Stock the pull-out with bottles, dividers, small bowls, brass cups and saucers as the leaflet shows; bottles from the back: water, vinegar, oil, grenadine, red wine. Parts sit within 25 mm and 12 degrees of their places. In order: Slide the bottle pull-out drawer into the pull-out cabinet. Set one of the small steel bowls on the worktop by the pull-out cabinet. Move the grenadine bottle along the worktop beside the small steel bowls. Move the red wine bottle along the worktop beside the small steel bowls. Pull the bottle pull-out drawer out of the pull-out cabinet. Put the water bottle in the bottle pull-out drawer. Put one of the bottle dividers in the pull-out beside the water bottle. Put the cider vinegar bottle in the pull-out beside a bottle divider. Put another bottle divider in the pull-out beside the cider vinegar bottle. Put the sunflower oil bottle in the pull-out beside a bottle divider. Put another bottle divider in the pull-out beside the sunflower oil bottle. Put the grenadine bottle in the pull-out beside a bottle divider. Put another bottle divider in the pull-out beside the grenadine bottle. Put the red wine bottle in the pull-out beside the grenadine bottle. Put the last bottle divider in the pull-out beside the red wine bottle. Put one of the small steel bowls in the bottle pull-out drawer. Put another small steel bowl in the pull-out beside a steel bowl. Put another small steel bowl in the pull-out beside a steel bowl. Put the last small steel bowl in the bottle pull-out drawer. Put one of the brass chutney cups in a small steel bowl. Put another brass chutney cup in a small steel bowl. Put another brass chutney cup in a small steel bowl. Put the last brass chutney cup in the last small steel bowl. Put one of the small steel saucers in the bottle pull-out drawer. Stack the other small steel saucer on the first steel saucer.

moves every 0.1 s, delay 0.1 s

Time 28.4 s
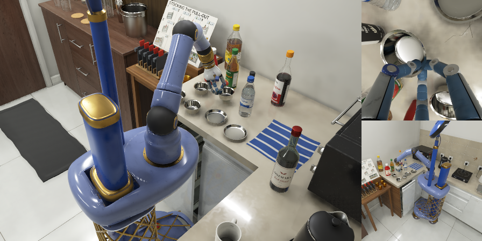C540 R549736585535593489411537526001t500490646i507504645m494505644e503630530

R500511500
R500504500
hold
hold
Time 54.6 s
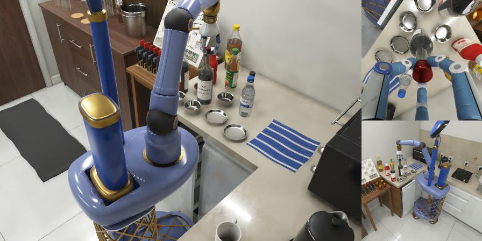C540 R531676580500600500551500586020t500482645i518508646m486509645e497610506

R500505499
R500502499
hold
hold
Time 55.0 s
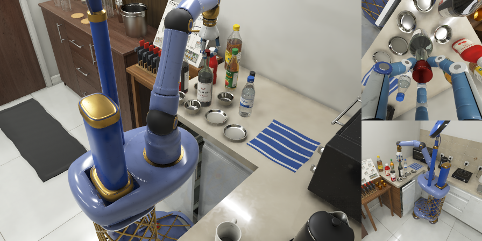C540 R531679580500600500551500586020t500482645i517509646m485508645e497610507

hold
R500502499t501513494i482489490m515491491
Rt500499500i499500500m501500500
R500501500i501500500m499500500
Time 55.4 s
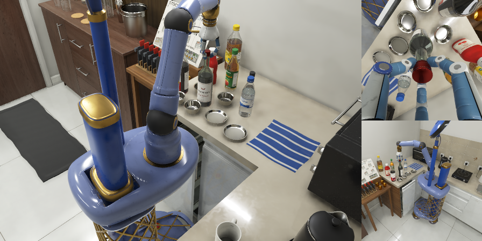C540 R531679580500600500551500586021t500481646i517509646m485509645e497610507

Rt500499500i501501500m499501500
Rt500499500i501501500m499501500
Rt500498500i502501500m499501500
Rt500492500i507504500m493505500
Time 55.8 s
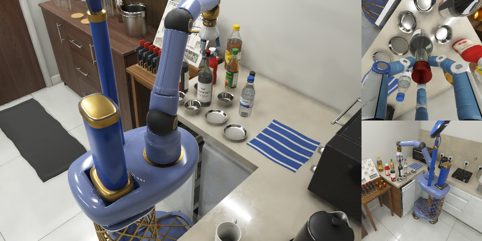C540 R531680580500600500551500586027t500478646i519510646m482510646e497610507

Rt500490500i506504500m491506500
Rt500492500i505504500m493505501
Rt500498500m497502501
Rt500501500
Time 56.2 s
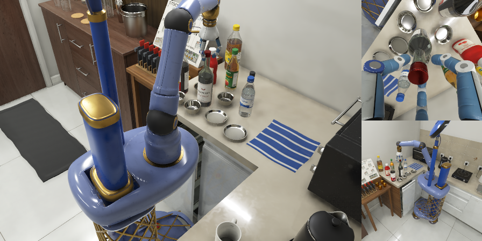C540 R531680580500600500551500586045t500468646i525515646m474515646e497610507

Rt500502500
hold
hold
R500495500
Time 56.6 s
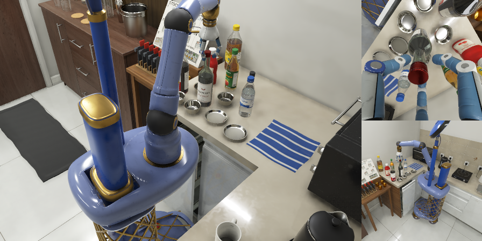C540 R531680580500600500551500586044t500470646i526515646m474515646e497610507

R500489500
R500478500
R500469500t500497500i503502500m497501500
R500465500t500494500i505503500m495503500
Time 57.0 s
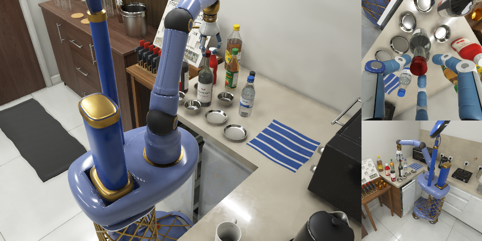C540 R531673580500600500551500586044t500470646i526515646m474515646e497610506

R500466499
R500475500
R500486500
R500494500
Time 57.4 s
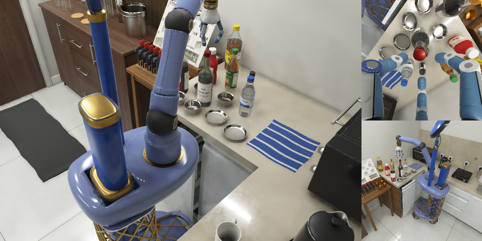C540 R531660580500600500551500586055t500464646i531518646m469518647e497610507

hold
hold
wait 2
B498502498
B496504494
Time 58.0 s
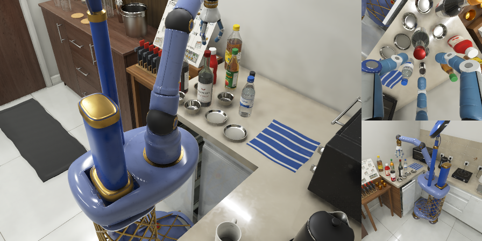C540 R531659580500600500551500586055t500464646i531518646m469518647e497611507

B494506491
B493507489
B491509486
B488512483
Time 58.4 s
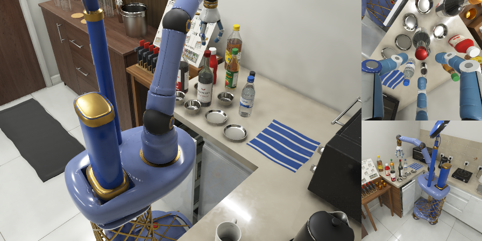C540 R531659578500600500554500584055t500464646i531518646m469518647e495611507

R499499500 B486514480
B485515478
B484517475
R500500500 B482519472
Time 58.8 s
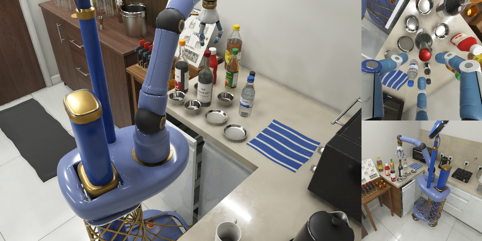C540 R530659576500600500559500581055t500464646i531518646m469518647e490611507

B480521470
B479523468
B477524466
B476525464
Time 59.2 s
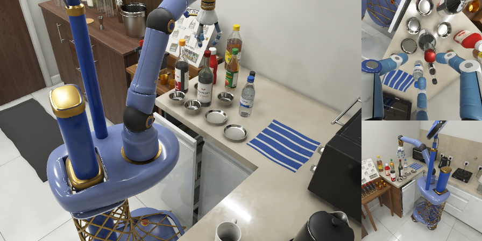C540 R528659573500600500567500575055t500464646i531518646m469518647e482611508

B475527462
B474528460
B472529458
B471530457
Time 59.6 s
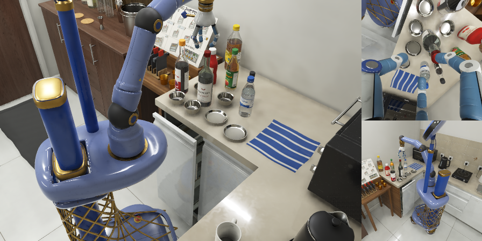C540 R524659569500600500575500566055t500464646i531518646m469518647e472611510

B471531455
B471532454
B470533453
B469534453
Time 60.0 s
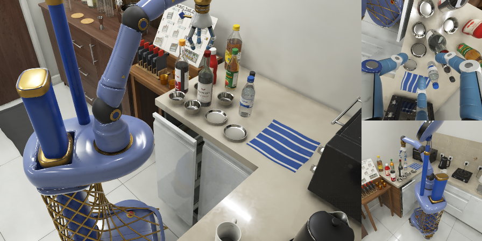C540 R520659564500600500584500553055t500464646i531518646m469518647e457611514

B468534452
B468534452
B468534451
B468535451
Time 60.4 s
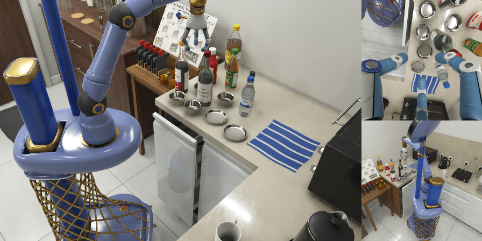C540 R515659560500600500592500540055t500464646i531518646m469518647e445611521

B468535451
B469534451
B469534452
B469534453
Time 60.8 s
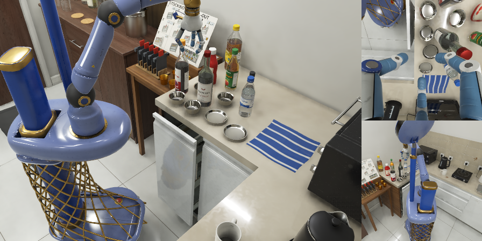C540 R510659557500600500596500528055t500464646i531518646m469518647e437611526

B469533453
B470532454
B471531455
B472530457
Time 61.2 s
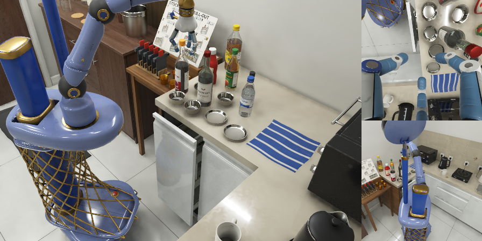C540 R504659555500600500599500514055t500464646i531518646m469518647e428611535

B472530458
B473529459
B474527461
B476526463
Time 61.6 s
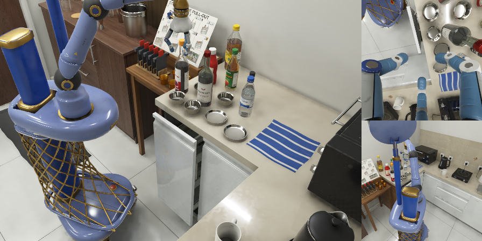C540 R498659554500600500600500500055t500464646i531518646m469518647e419611546

B477524465
B478523467
B480521470
B482519472
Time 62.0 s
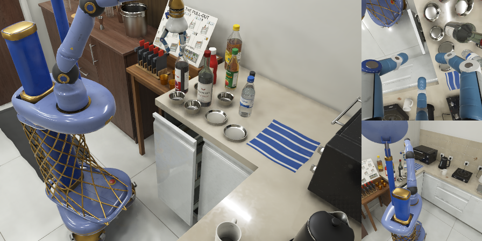C540 R494659554500600500599500489055t500464646i531518646m469518647e414611554

B483518474
B484516477
B486514480
B488512482
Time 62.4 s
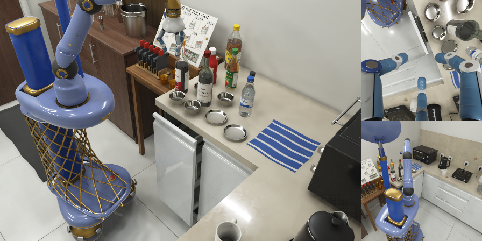C540 R491659554500600500599500483055t500464646i531518646m469518647e412611559

B490511485
B492509488
B494506490
B495504493
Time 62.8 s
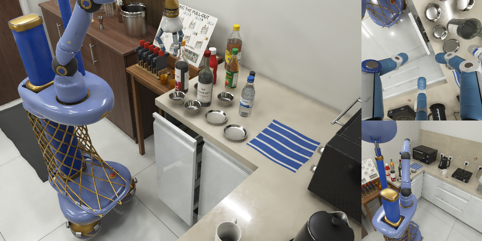C540 R490659554500600500598500479055t500464646i531518646m469518647e410611563

hold
hold
hold
hold
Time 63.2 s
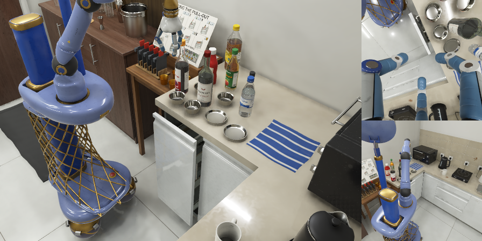C540 R489659554500600500598500478055t500464646i531518646m469518647e410611564

hold
hold
hold
R499505499501498499500
R499511498501496499500
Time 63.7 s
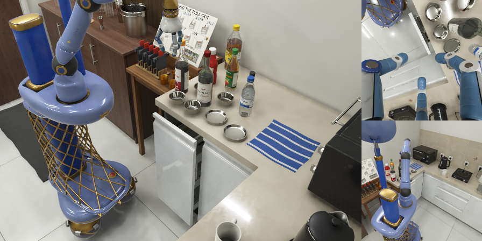C540 R489659554500600500598500478055t500464646i531518646m469518647e410611564

R499521497502493498500
R499532495503490496500
R498541493504487495500
R497547493504485494500
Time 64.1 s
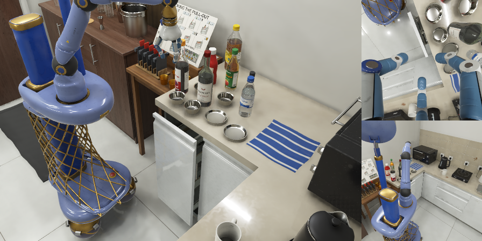C540 R489671552504600504600496491055t500464646i531518646m469518647e406609562

R497550492504484493500
R497550490504484492500
R497550489503484492500
R497550489503484492500
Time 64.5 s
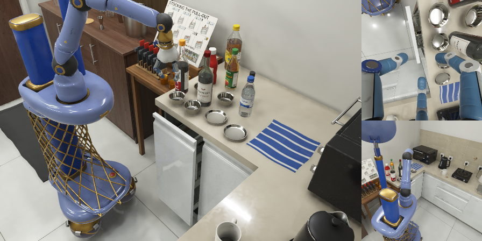C540 R488694549512599512598486515055t500464646i531518646m469518647e405609558

R497549490503484492500
R497550490502484491500
R498550492502484491500
R500551493501484491500
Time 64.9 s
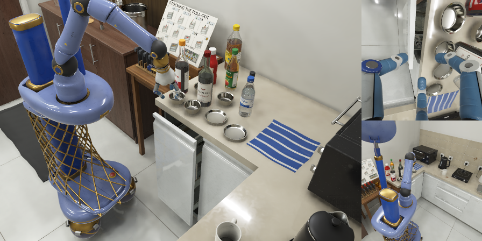C540 R487713545519596519590476535055t500464646i531518646m469518647e408611552

R502551495501485490500
R502550497501486490500
R503547498501487491500
R504542499501489493500
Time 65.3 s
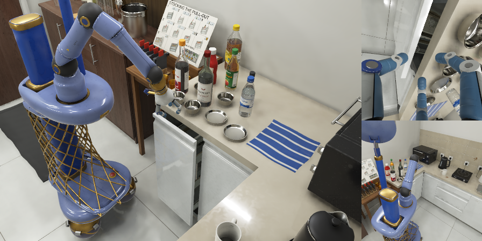C540 R487736544526593526576464555055t500464646i531518646m469518647e416619540

R503532500500493495500
R502521501500497497500
R501510501500499498500
R501503500
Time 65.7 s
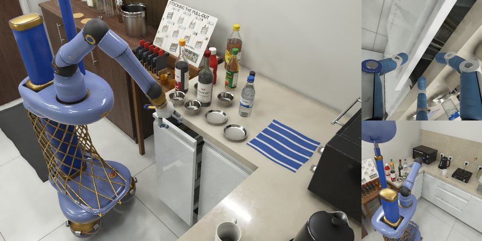C540 R489750544530591529566458563055t500464646i531518646m469518647e421629529

hold
hold
R502505502
R504512505
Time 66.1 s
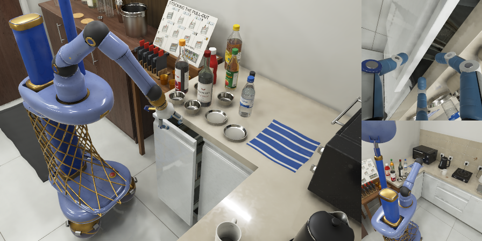C540 R489751544531591529565458563055t500464646i531518646m469518647e421630528

R506519506
R506523506t500502500i498499500m502498500
R504522503t500508500i493496500m507495500
R501518501t500511500i490494500m510494500
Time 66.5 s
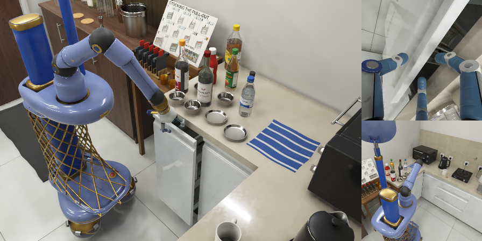C540 R492760546530591530565458563053t500465646i530517646m470517647e426636527

R499510500t500511500i490494500m510494500
R499503500t500509500i493496500m507496500
Rt500503499i495496498m506496498
Rt500507497i489493495m511493495
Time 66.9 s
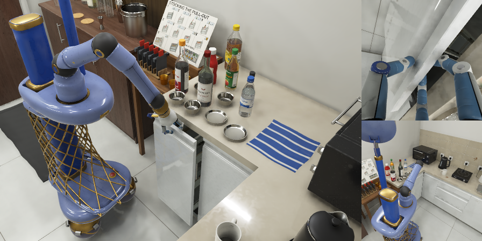C540 R492764547530591529565458563032t500477647i521513647m479513647e428640525

R500500500t500512494i484489491m516489491
hold
R499499499t500512495i488490493m512490493
R496498496e498497501
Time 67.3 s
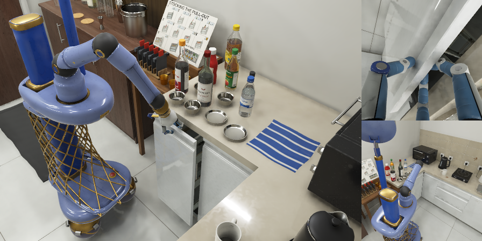C540 R492764547530591529565458563021t500478645i512512644m488512644e428640525

R493498493i492490495e496497497
R487498487
R481498480
R473498473t500512495i491488494m508488494
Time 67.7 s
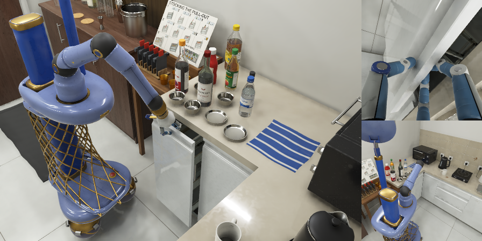C540 R489764544530591529565458563020t500480645i511513644m489513644e426640524

R468498467
R463497462
R461497459
R460498458
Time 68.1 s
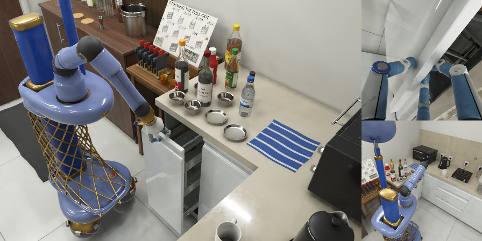C540 R475764530530591529565458563020t500479645i511513644m490513644e416638514

R460498458
R460497458e467496483
R460497457e468496486
R460498457
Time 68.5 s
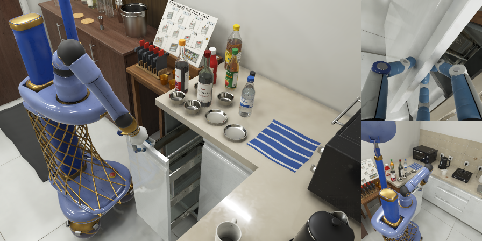C540 R457764514530591530565458563019t500479646i510513644m490513644e402637504

R460498457
R460497457
R461497457
R461498457
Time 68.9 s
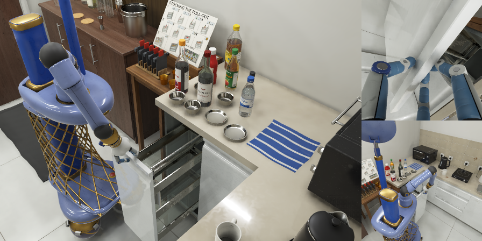C540 R438764495530591530565458563018t500479646i510512644m491512644e385637498

R460498457
R461497457e477504494
R463497460e480505495
R468497465e482505495
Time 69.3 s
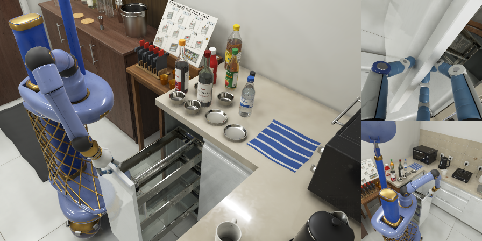C540 R423765481530591530565458563016t500478646i509511644m493511643e377639495

R472497470e485505495
R479497476e489504497
R485497482e492503498
R491497488e496501500
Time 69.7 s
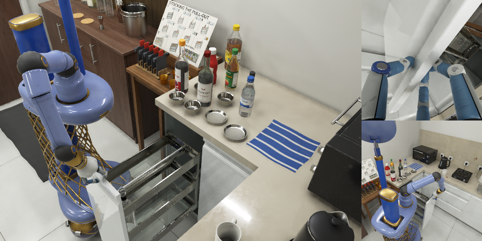C540 R412765470530590530565457562013t500478646i508508643m494509642e370642493

R495497492e498500500
R496496494499500500500e499498501
hold
hold
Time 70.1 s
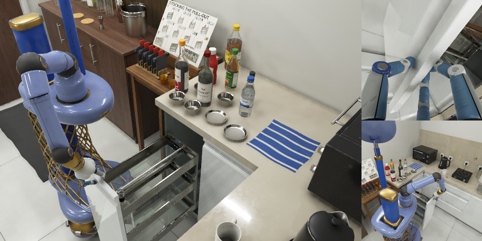C540 R411765469530590530565457563014t500479646i508510643m494511642e369643492

Rt500512495i495493496m503492497
Rt500507496i500496498m497495499
Rt500496499i511503502m486501503
Rt500489500i518507503m479505504
Rt500488501i518507503m480505504
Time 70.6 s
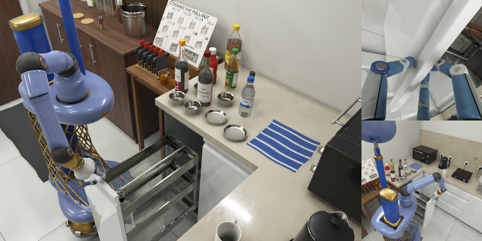C540 R410764468530591530565457563025t500476646i514514645m487514644e369643492

Rt500492501i515504502m485504502
Ri508500500m489501500
Ri502498500
Rm501499500
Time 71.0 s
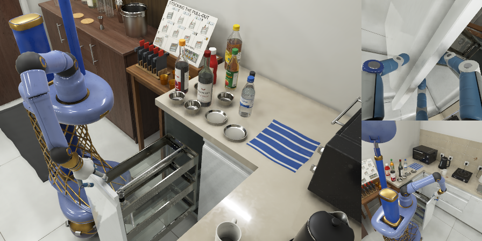C540 R410764467530591530565458563054t500466647i530518647m468518647e369643492

Rt500501500i498499500m504499500
Ri498499500
Rm503499500
hold
Ri499499500
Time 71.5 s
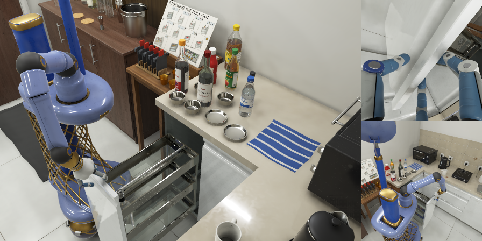C540 R410764467530591529565458563050t500467647i529517647m471517647e369643492

R500497499
R499493499
R498486498
R498480497m501499499
R499474497
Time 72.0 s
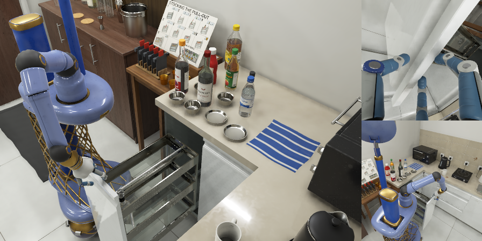C540 R410761467530591529565458563050t500467647i528517647m471518647e368641494

R499469497t500499500i501500500m499500500
R499469498
R499473499
R499479500
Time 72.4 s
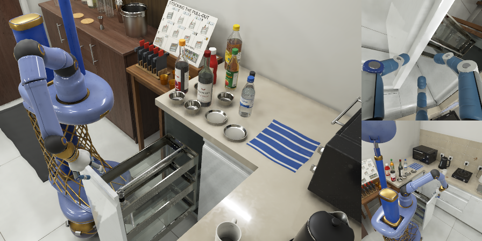C540 R409748466530591529566458563050t500467647i529516647m471517646e368633499

R499485501
R499492501
hold
hold
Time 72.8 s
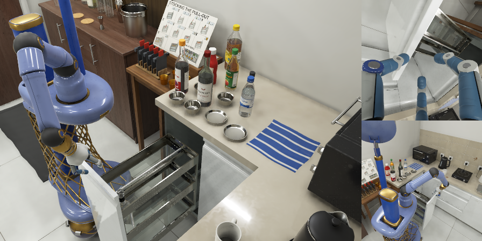C540 R408741466530591529565458563051t500466647i529517647m471517647e367629502

B500501500
B502507503
B505517508
B508529513
